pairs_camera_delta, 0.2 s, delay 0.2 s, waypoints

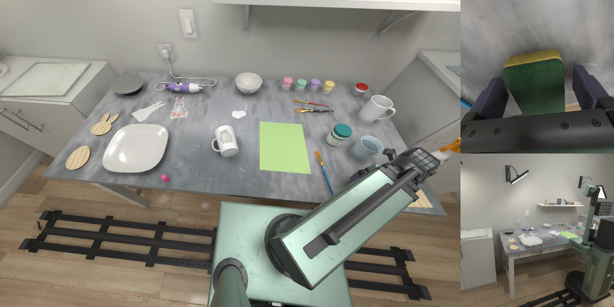R 540 119 605, 0 52 85, 96 24 -14, 94. Base. Head 6 59. Camera 602, 0 -52 -85

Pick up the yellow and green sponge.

rotation rx=+0.1 ry=+0.1 rz=-0.5 grip=-9
